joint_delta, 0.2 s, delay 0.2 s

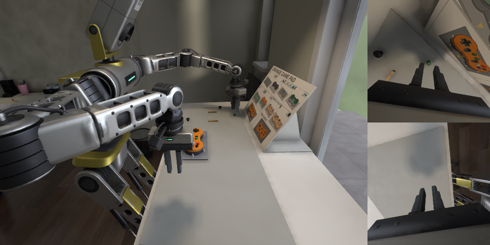R joints 112 79 -110 138 -86 88 -31, 292 -277 122, 0 0 -100, -100 1 0, 17. L joints 94 42 -108 64 -80 77 -129, 554 321 56, 0 0 -100, 49 -87 0, 24. Torso joints 385. Base. Camera 375 -712 470, -10 90 -43, 99 8 -7

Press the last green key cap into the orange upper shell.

L497498499499498496502500 B500500500
